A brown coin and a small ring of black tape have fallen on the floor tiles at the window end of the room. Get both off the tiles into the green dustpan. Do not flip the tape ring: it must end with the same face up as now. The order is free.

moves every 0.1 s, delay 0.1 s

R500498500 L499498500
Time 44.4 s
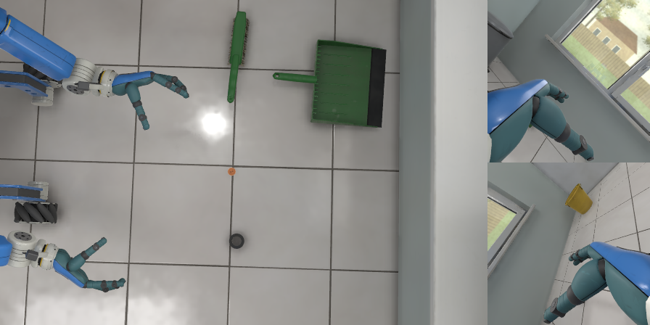C585 R407899220595499532530536412096t515488623i521606624m504606625e304829228 L442874311565500424424502435096t515512623i521394624m504394625e340819353

Lm500502500
Li498500500m500519499
Li496500500m500544485
Li495500500m501555462
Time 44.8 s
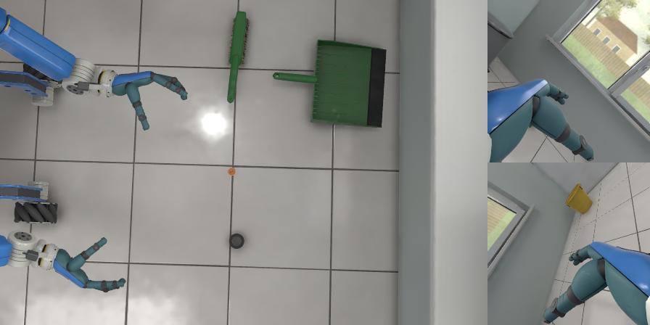C585 R407899220595499532530537412096t515488623i521606624m504606625e304829228 L442874311565500424424502435096t515512623i520394624m504406625e340819354

Lm502541456
Li498500500m502517469
Lm501504487
Lm500501494
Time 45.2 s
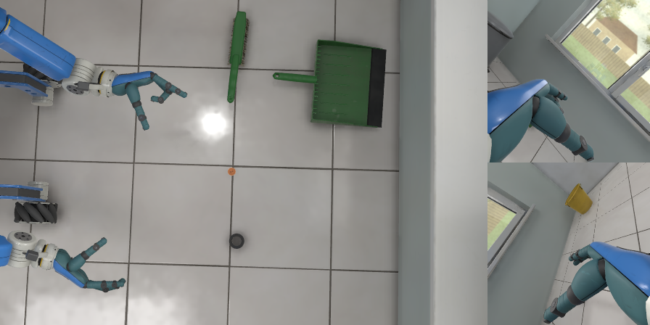C585 R407899220595499532530537412096t515488623i521606624m504606625e304829228 L442874311565500424424502435072t515512623i516395624m506456580e340819354

Rt500501500i500499500m500499500 Lt500499500i499501500m500500495
R499498501498498501500t500512501i500488501m500488500 L499498501502501500500t500489501i499511501
R499496502494496503500t500511501i500486501 L498498501505503501500t500486501
R500494504490493505500t500514501i500487500m500488500 L496498500509505502500t500487499i500514496
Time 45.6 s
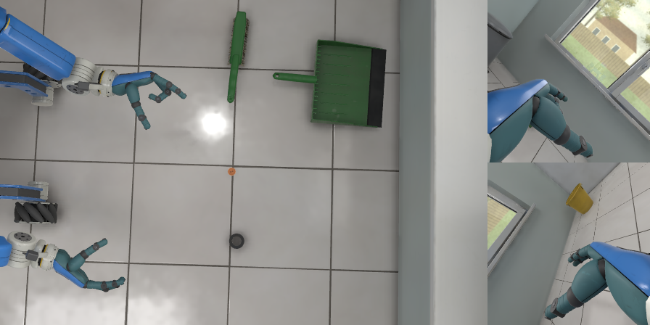C585 R407899220594501534532535412089t515495624i521598625m504599625e303829228 L442874311564502424424503436062t515506624i515402625m506456574e340819354

R500492506488491507500t500511500i500495500m500489500 L493498499512507503500t500489493i500513489
R500491508486490508500t500512501i500494501m500496500 L491498499514508504500t500487485i501514483
R500489510486490508500t500504500i500496500m500496500 L489499499514509504500t500489485i501511487
R500487513486490508500t500511500i500492500m500496500 L486499497514509503500t501489489i501508493
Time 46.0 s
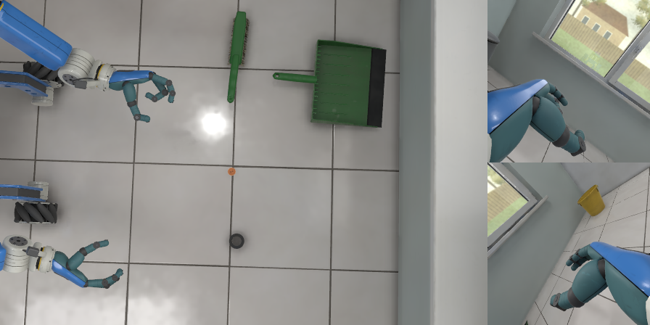C585 R407897223588517544540523411064t515509625i521588626m504589625e297828224 L439874311556519419417510444034t516488614i515421611m506456574e334823365

R500486515486489508500t501524497i500484499m500491499 L484500496514509503500t500497498i501502498
R501485518485489508500t500506500i500496500m500497500 L482500496514509503500t501488496i502511496m500500498
R501483519485489508500t500490500i500506500m500501500 L481500495514509503500t500496498i500503499m500501500
R501483520486489507500 L480501495514508504500t501489496i501509498m500500498
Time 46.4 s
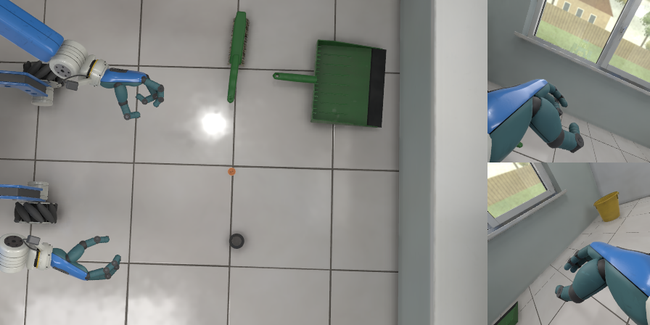C585 R407892230578536551551511414043t515522624i521577626m504583625e289829227 L432876309545538419411515458019t516477607i517430606m506456573e326825373

R500483519486489507500 L479501494514508504500t500503500i499496502m500500501
R500484519485489508500t500496500 L480501494514508503500
R500484519485490508500 L481501495514509503500m500500502
R500486518486490508500e502500532 L483501495514509503500
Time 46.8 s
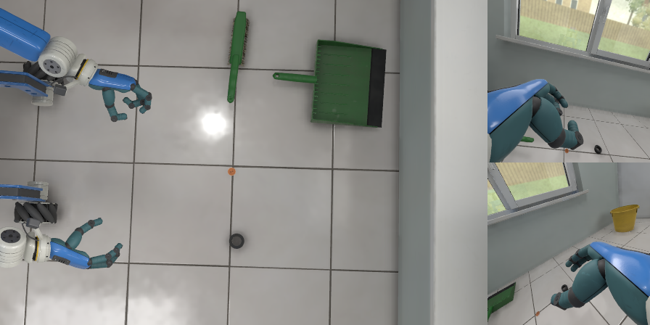C585 R407886238565554553563500422061t515509625i521585626m504585625e284832243 L423877307533555424406518472020t516478606i517428607m506456574e315829369

R501487517486490508500e502500518 L484500495514508504500
R501487515485489508500e502500508 L486500495514508504500
R501488514485489508500e502500502 L487500496514508504500
R501489513486489508500e503500495 L489500496514509503500e500500500
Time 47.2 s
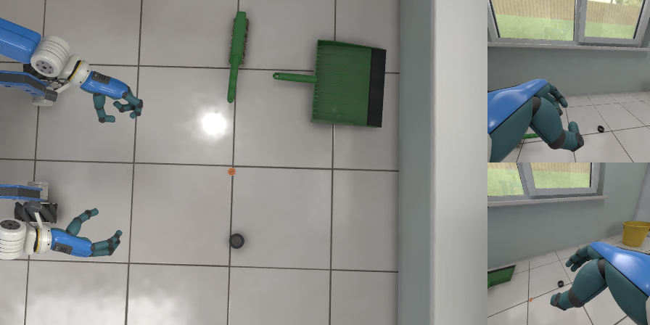C585 R406882244551571548574493433062t515508625i521585626m504585625e284832253 L417879305521571433402517487022t516479606i517428607m506456574e308831363

R502491511486490508500e504501490 L490499495514509503500e506499507
R501492509487491508500e505501486 L493499497514508503500e510498512
R501493508488492507500e505501482 L494499497512507503500e511497513
R501494507491493505500e505500483 L495499498509505502500e511497512
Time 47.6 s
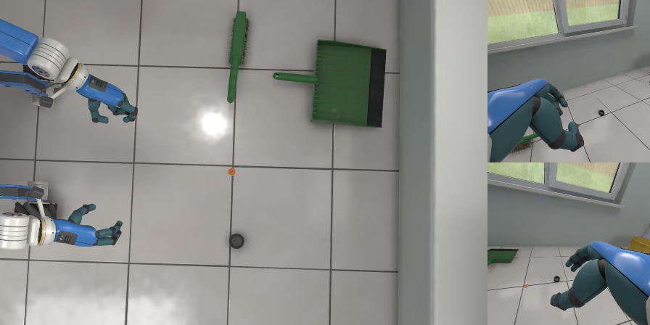C585 R406880248536585539583490445062t515508625i521585626m504585625e286832250 L413880304510584446401513501022t516479606i517428607m506456574e309831365

R500495505494495503500e504500486 L496499498506504502500e509497510
R500496503496497502500e503500491 L497499499504502501500e506498506
hold
hold
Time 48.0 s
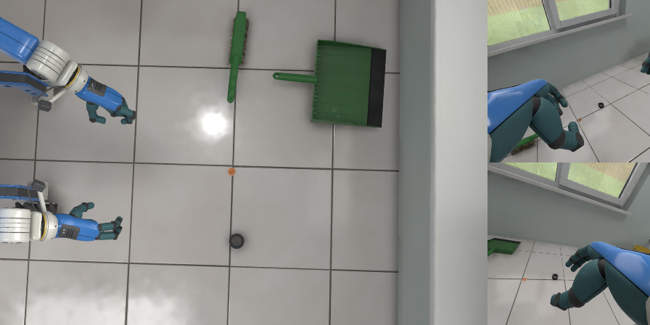C585 R406879250530589533587489451062t515508625i521585626m504585625e287832244 L411880304506588453401511507022t516479606i517428607m506456574e312830369

hold
hold
hold
R499498500 L499497500
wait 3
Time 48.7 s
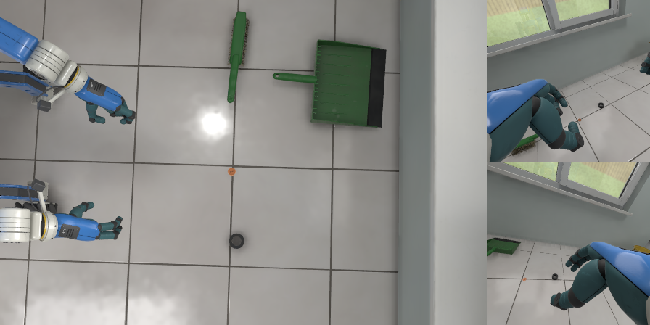C585 R406879250530589533587489451062t515508625i521585626m504585625e287832244 L411880304506588453401511507022t516479606i517428607m506456574e312830369

B501499500
B506496502
B514490506
B523483510
B532476513
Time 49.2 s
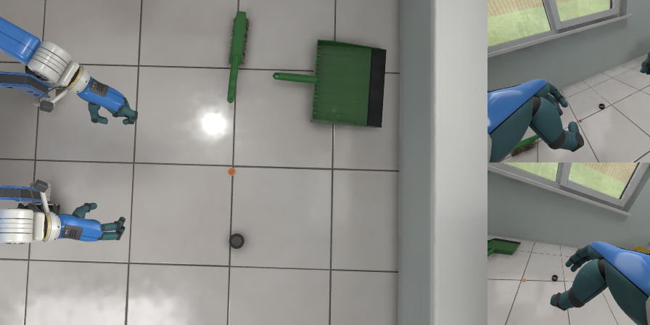C585 R409878249530589533587489452062t515508625i521585626m504585625e291832242 L414879303507588453401511506022t516479606i517428607m506456574e315830367

R500500499 B540471516
L500499498 B546468518
B549465520
B552463521
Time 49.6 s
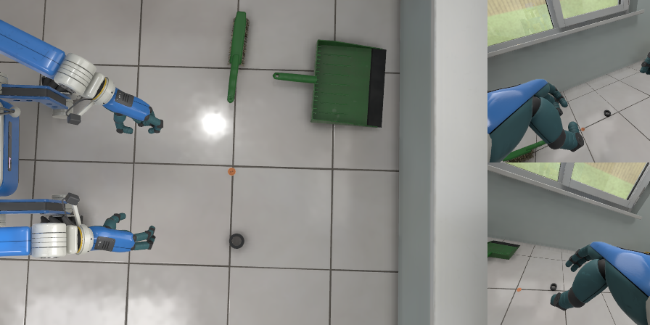C585 R429879243528589535589489456062t515508625i521585626m504585625e310832231 L431880297509588453401511501022t516479606i517428607m506456574e328830356

B553463521
B552464521
B549466520
B543469517
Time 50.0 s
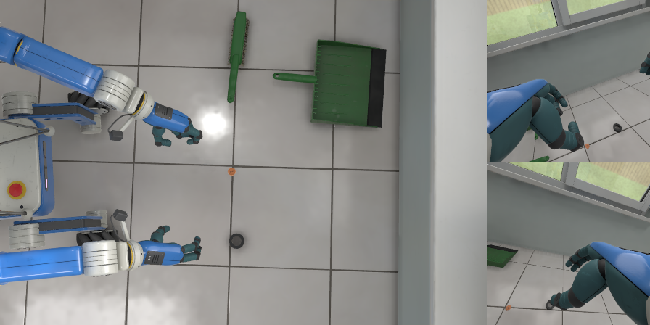C585 R455879236526589537592489462062t515508625i521585626m504585625e338832216 L454880290512588454401511495022t516479606i517428607m506456574e348830343

B537474514
B530479512
B520485509
B511491505
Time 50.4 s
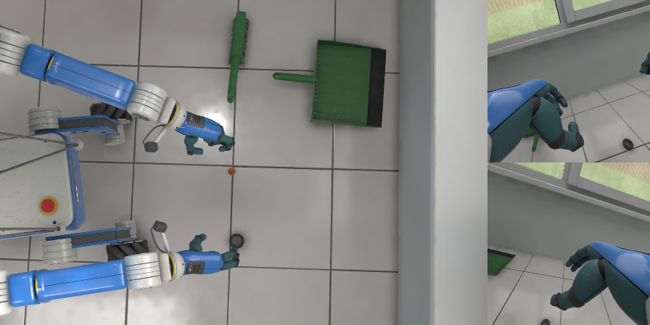C585 R475879232524589538594490466062t515508625i521585626m504585625e359832207 L471880286514588455401511490022t516479606i517428607m506456574e362830334

hold
hold
hold
hold
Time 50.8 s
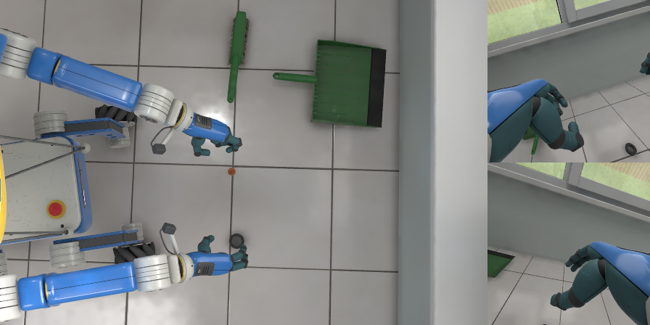C585 R478878232523589538594489467062t515508625i521585626m504585625e362832206 L474879286515588455401511489022t516479606i517428607m506456574e365830333

hold
hold
hold
hold
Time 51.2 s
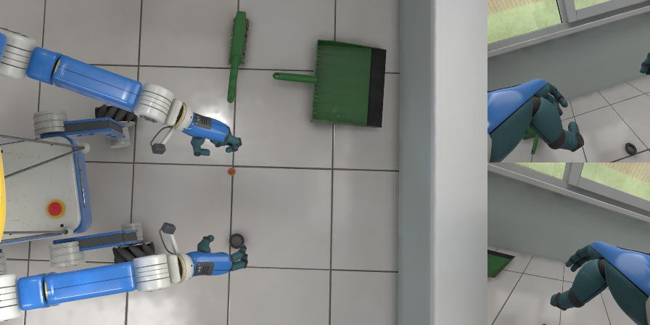C585 R478879232523589538594489467062t515508625i521585626m504585625e362832206 L474880286515588455401511489022t516479606i517428607m506456574e365830333

Le505497512
Le511493526
Le516489533
Le518487532
Le519486530
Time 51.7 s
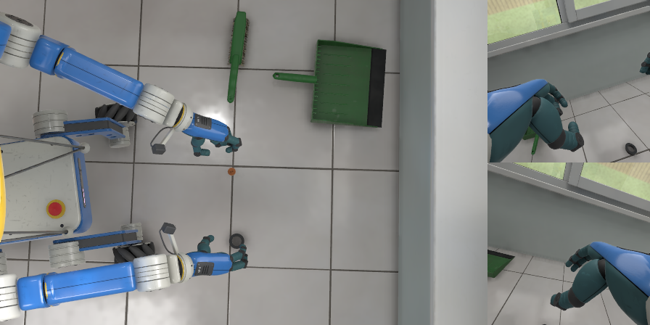C585 R478879232523589538594489467062t515508625i521585626m504585625e362832206 L474880286515588455401511489022t516479606i517428607m506456574e368828341

Le520485528
Le519485523
hold
hold
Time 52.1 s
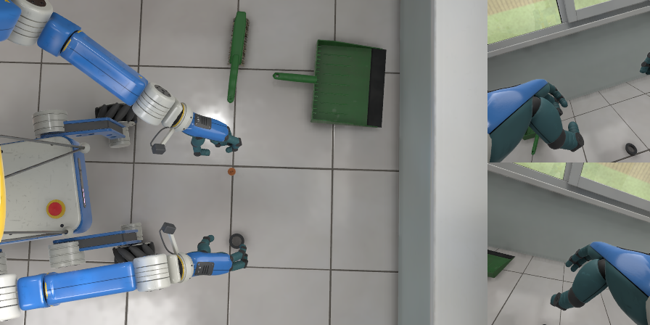C585 R478879232524589538594489467062t515508625i521585626m504585625e362832206 L474880286515588455401511489022t516479606i517428607m506456574e376822351

hold
hold
Re503499488
Re505498476
Re508497469
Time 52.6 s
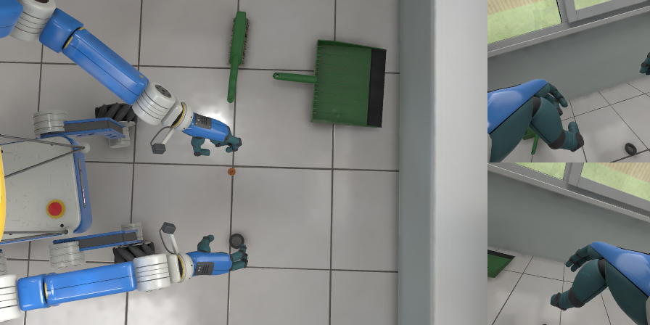C585 R478879232523589538594489467062t515508625i521585626m504585625e362832204 L474879286515588455401511489022t516479606i517428607m506456574e377821352

Re510495468
Re510494471
hold
hold
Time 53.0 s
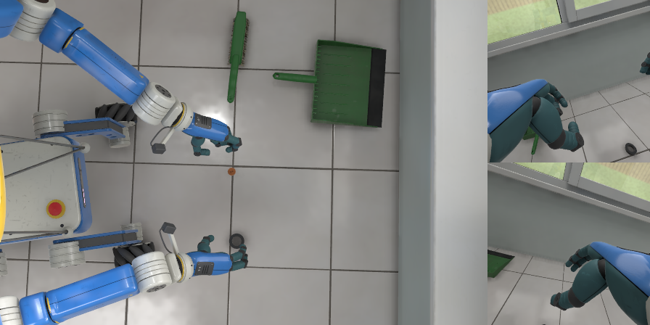C585 R478879232524589538594489467062t515508625i521585626m504585625e366830192 L474879286515588455401511489022t516479606i517428607m506456574e377821352

hold
hold
R499500500 L499500500
R499503500e501504498 L499503500e502503502
R500507500e501508498 L500507500e502507502
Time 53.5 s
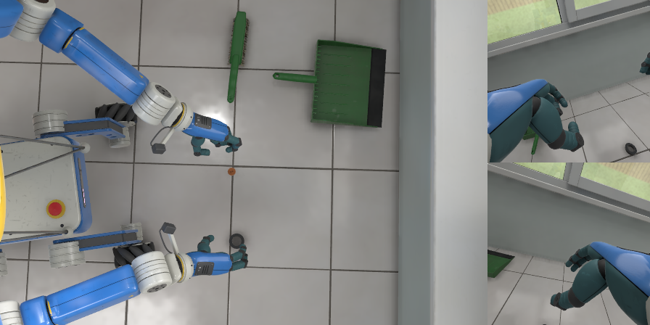C585 R478879232524589538594489467062t515508625i521585626m504585625e366830191 L474880286515588455401511489022t516479606i517428607m506456574e376821352

R500511500e501513498 L500511500e502512501
R500514500e501516499 L500514500e501516500
R499518500e500520500 L499518500e500520500
R500521500e500522501 L500521500e500522499
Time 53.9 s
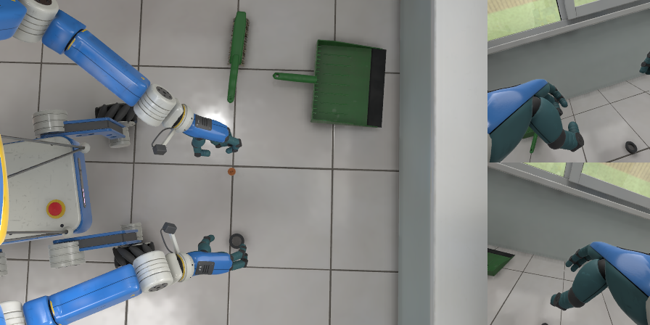C585 R478884232523589538594489467062t515508625i521585626m504585625e366834190 L474885286515588455401511489022t516479606i517428607m506456574e377826353

R500525500e500523502 L500525500e500523498
R500526500e501523501 L500526500e500523498
R500522500e500522500 L499522500e500522499
R499521500e500522500 L499521500e500522499
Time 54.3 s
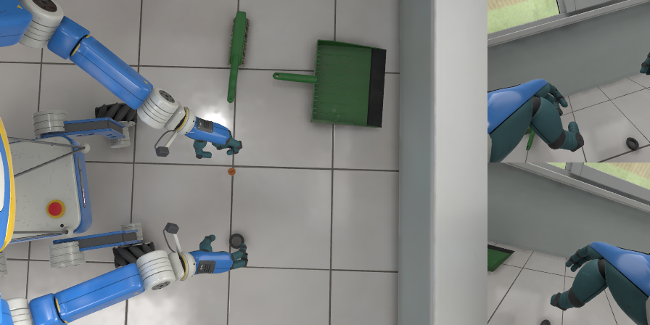C585 R478893232523589538594489467062t515508625i521585626m504585625e367843191 L474893286515588455401511489022t516479606i517428607m506456574e377835352

R499520500e500522500 L499521500e500522500
R499522500e500523500 L499522500e501523500
R500521500e501523500 L500521500e501523500
R500520500e501523500 L500520500e501522500
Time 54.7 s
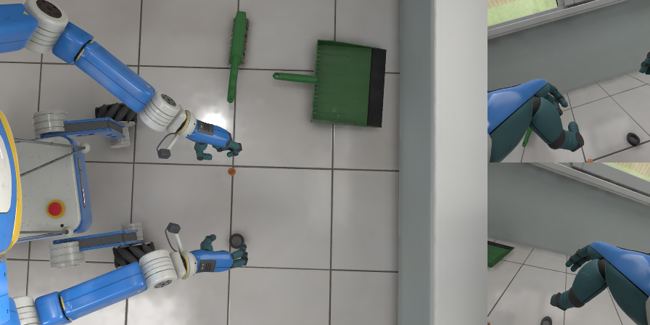C585 R478903232523589538594489467062t515508625i521585626m504585625e366852191 L474904286515588455401511489022t516479606i517428607m506456574e377844352

R500521500e500522500 L500521500e500522500
R500520500e500522500 L500520500e500522500
R500520500e500522500 L500520500e500522500
R500521500e500522500 L499521500e500522500
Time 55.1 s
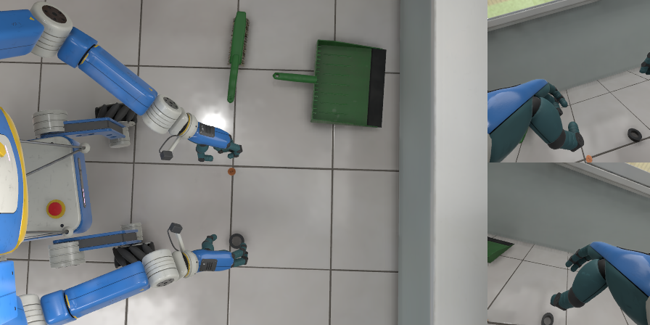C585 R478912232524589538594489467062t515508625i521585626m504585625e367861191 L474913286515588455401511489022t516479606i517428607m506456574e377853352

R500520500e500522500 L499521500e500522500
R499520500e500522500 L500520500e500522500
R499519500e500522500 L500519500e500522500
R499521500e500522500 L500521500e500522500
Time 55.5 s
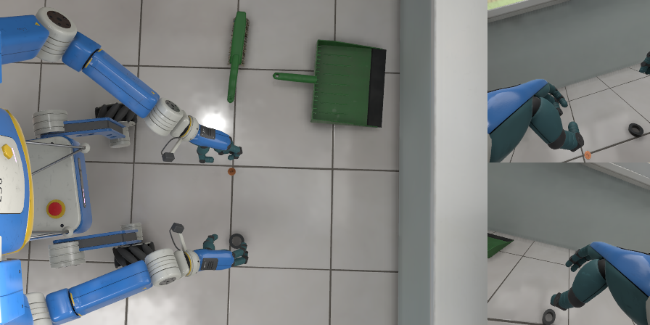C585 R478921232524589538594489467062t515508625i521585626m504585625e367870191 L474922286515588455401511489022t516479606i517428607m506456574e377862352

R500521500e501522500 L499521500e500522500
R500520500e501522500 L500520500e500521500
R500520500e500522500 L500520500e500521500
R500520500e500522500 L500520500e501522500
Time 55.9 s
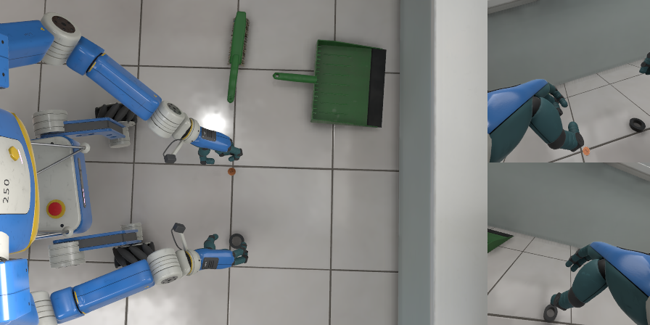C585 R478930232523589538594489467062t515508625i521585626m504585625e367879191 L474931286515588455401511489022t516479606i517428607m506456574e377871352

R500521500e500522500 L499521500e500522500
R500521500e500522500 L500521500e500522500
R500521500e500522500 L500521500e500522500
R500520500e500522500 L500520500e500522500
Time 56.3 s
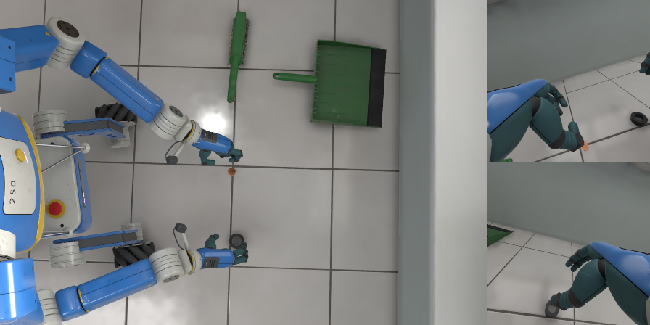C585 R478939232524589538594489467062t515508625i521585626m504585625e367888191 L474940286515588455401511489022t516479606i517428607m506456574e377880352

R500519500e500522500 L500519500e500521501
R499519500e500522500 L500520500e500522501
R499521500e500522500 L500521500e500522500
R500521500e500522500 L499521500e500522500
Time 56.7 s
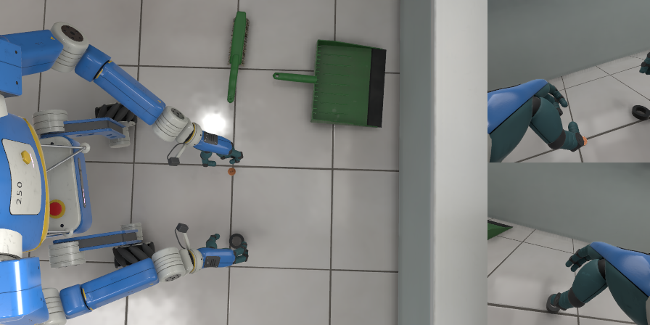C585 R478948232523589538594489467062t515508625i521585626m504585625e367897191 L474949286515588455401511489022t516479606i517428607m506456574e377889352

R500521500e501522500 L499521500e500522500
R500520500e500522500 L500520500e500522500
R500518500e500522499 L500518500e500521501
R500515500e500522498 L500515500e500521502
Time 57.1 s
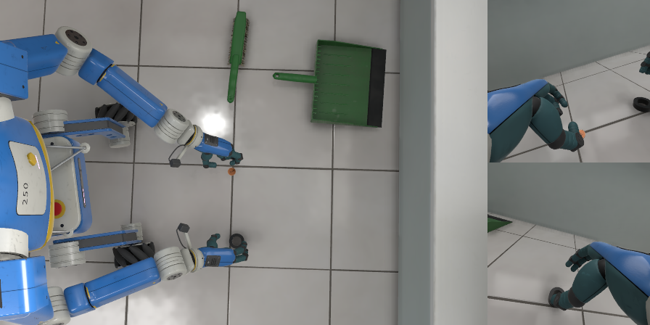C585 R478957232523589538594489467062t515508625i521585626m504585625e367906191 L474958286515588455401511489022t516479606i517428607m506456574e377898352

R500511500e500517498 L500511500e500517502
R500507500e500511499 L500506500e500510501
L500502500
hold
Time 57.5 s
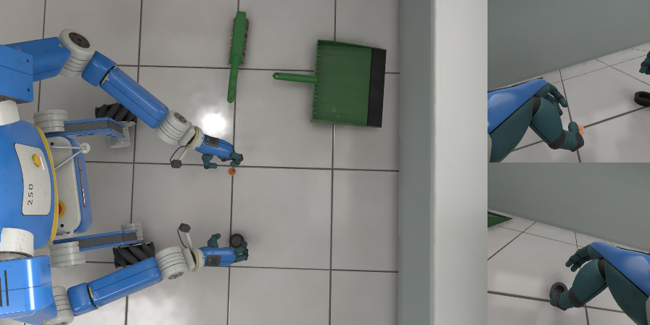C585 R478962232524589538594489467062t515508625i521585626m504585625e367913190 L474963286515588455401511489022t516479606i517428607m506456574e377904353

hold
R503502499 L503504498504501501500
R506506499501500500500 L507509497509501502500
R508514499501500501500 L510518495514502504500
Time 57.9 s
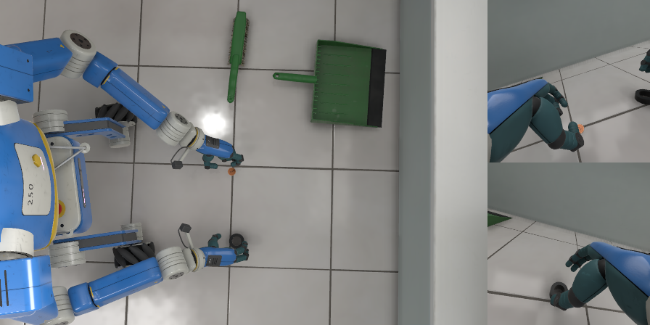C585 R479963232523589538594489467062t515508625i521585626m504585625e367913190 L474964285513590458401510490022t516479606i517428607m506456574e378904352

R508520499502500501500 L510525494517503505500
R505523499502500501500 L509528494519503505500
R503522499 L506528495519503505500
R501518500501500500500 L503523497517502504500
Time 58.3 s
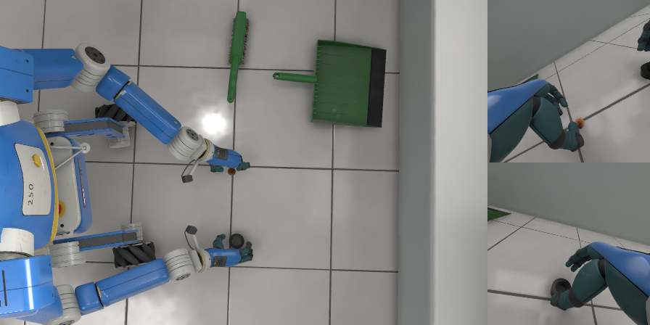C585 R482971231522589540594492467062t515508625i521585626m504585625e371913191 L478975284506598480400505496022t516479606i517428607m506456574e387904344

R500515500501500501500 L502518498514502504500
R500511500 L501513498511501503500
R500507500501500500500 L501508499507501502500
R500503500 L499504499
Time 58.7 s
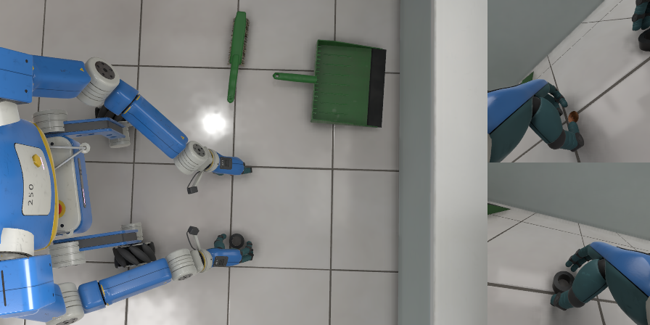C585 R482977231521588541594493467062t515508625i521585626m504585625e373913192 L478983284500600498400500499022t516479606i517428607m506456574e393903334

L500500500501500500500
L500499500
hold
hold
R501501500t500504500i500496500m500495500 L500502500t501495500i501505500
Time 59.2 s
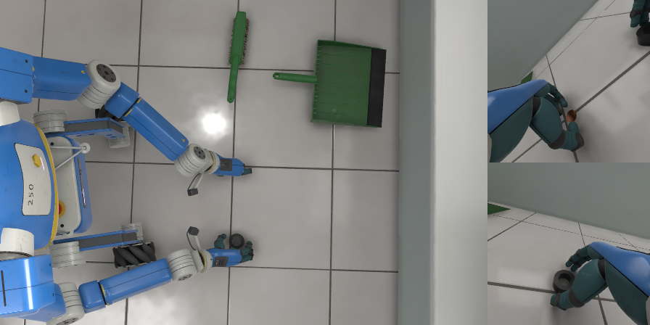C585 R482978231521588542594493467062t515508625i521585626m504585625e373913193 L478984284500600500400500499022t516479606i517428607m506456574e394902332

R501503500 L500505500
R501503499t500504500i500496500m500495500
Rt500504500i500495500m500495500 Li500505500
Rt500504500i500495500m500495500 Lt500499500
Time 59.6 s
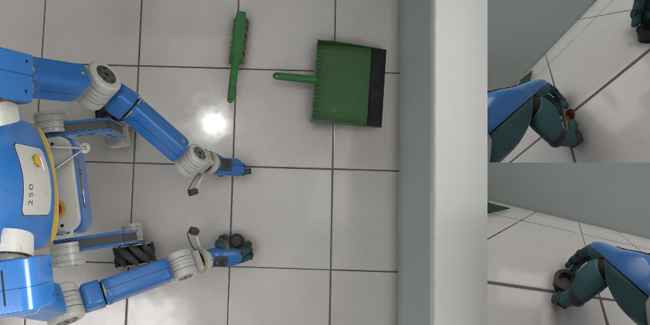C585 R482979231522588542594493467054t515512625i521582626m504580625e374913193 L478985284500600500400500499016t517475606i517432607m506456574e394902331

Ri500495500m500495500 Lt500498500i500504500
Rt500504500i500495500m500495500 Lt500497500i500504500
Rt500504500i500495500m500495500 Lt500496500i500504500
Rt500504500i500494500m500495500 Lt500496500i500504500
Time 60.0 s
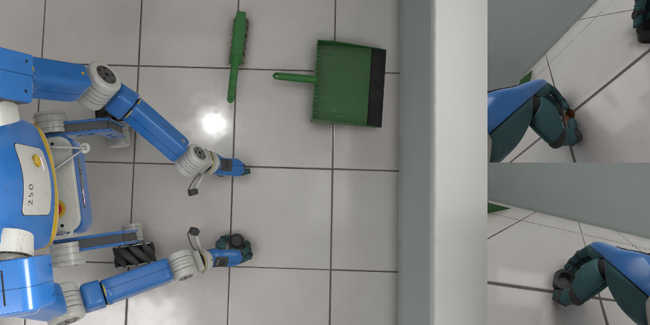C585 R482979231522588542594493467044t515516625i521576626m504575625e374913193 L478985284500600500400500499011t517472606i518436607m506456574e394902331

Rt500500499i500494500m500495500 Lt500500499i500501499m500500499
Rt500502500i500498500m500499500 Lt500498498i500503498m500500497
Rt500508499i500497499 Li501503498
Rt500510499m500500499 Lt501496499i501504499m500500497
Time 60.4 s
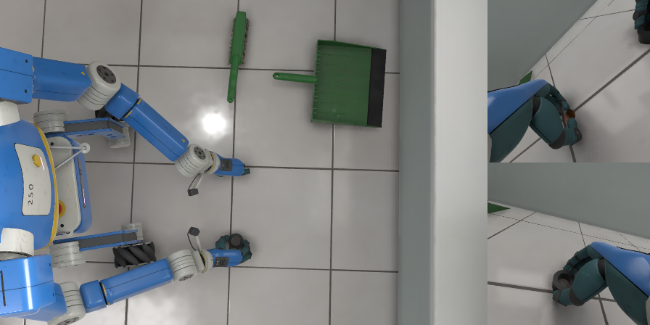C585 R482979231522588542594493467041t515515624i521571626m504571626e374913193 L478985284500600500400500499011t517472606i518437607m506456573e394902331

R499497501t500510499i500495499m500498499 L500498500t500497499m500500497
R500493501t501508499m500497499 L500496500m500500497
R501487503500499500500 L501492501499499499500m500500497
R501481505500497500500 L501487502496498498500
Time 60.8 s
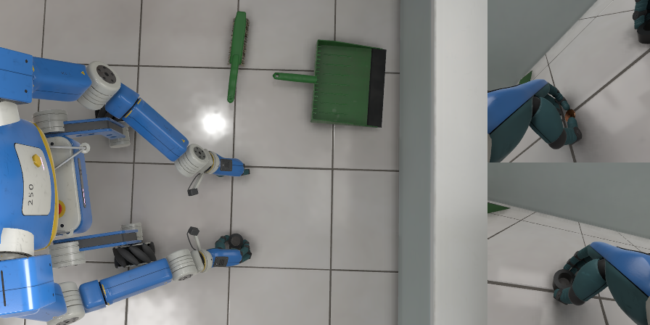C585 R482979231521588542594493467039t515518625i521572626m504572625e373914193 L478985284500600500400500499010t518471607i518437608m506456569e394902332

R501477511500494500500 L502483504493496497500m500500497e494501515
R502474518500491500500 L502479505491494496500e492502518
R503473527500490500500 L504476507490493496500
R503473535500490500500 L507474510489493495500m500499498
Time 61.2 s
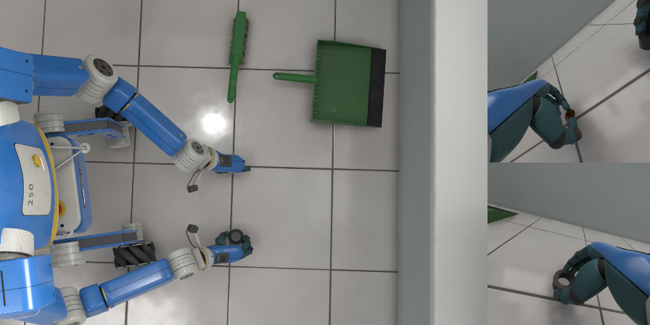C585 R482971236518588543596493474039t515518625i521572626m504572625e375912189 L479979285504600492400503493010t518471607i518437608m506456566e392903337

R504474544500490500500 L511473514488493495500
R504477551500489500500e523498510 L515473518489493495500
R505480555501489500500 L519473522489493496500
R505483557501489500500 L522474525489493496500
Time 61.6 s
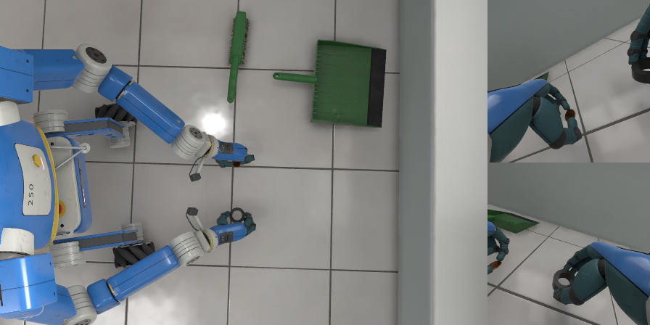C585 R483961253512588545599493488038t516519624i521571625m504572625e382912191 L484968289512597477402508483010t518471607i518436608m506455564e388903344

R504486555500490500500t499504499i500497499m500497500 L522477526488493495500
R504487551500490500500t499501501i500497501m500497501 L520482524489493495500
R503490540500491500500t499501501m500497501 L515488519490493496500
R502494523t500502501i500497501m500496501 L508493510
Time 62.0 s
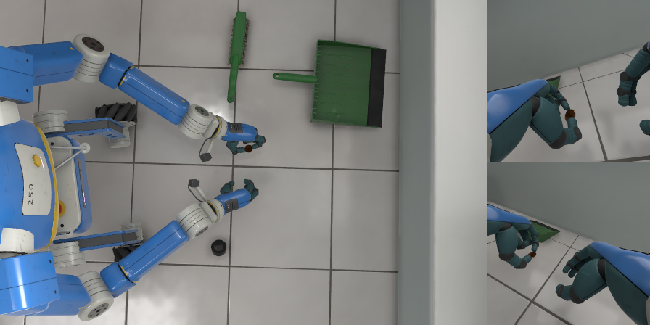C585 R485955275505588547600493503025t516526624i521566625m504567625e392911200 L492959299521591464405510472010t518471607i518436608m506455564e387901349

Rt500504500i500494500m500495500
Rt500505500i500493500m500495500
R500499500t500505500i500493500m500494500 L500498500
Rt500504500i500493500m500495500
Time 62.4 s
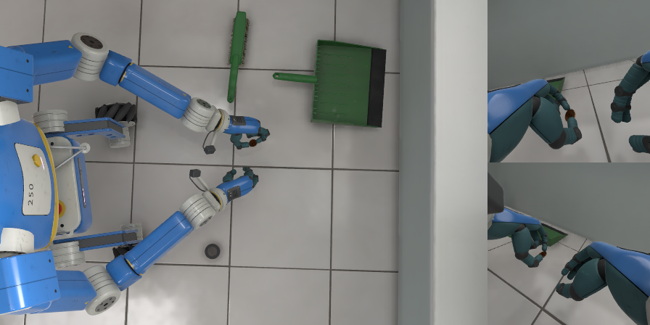C585 R485954281502588547600493507017t516529624i521560626m504562625e395910202 L495958301524589460406511468010t518471607i518436608m506455564e387901350

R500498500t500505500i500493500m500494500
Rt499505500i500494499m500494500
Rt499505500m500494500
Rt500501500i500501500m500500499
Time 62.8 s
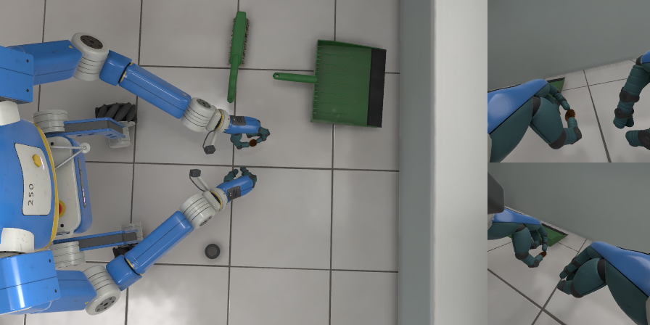C585 R485954281503588547600493507006t516534624i521553626m504556626e396910203 L495958302524589460406511468010t518471607i518436608m506455564e387901350

R498499496500501500500t500487500i500518501m500514499
R496499490500502500500t500475500i500527501m500527500
R492499480499504500500t500474500i500529500
R489498470499506500500i500520499m500519500
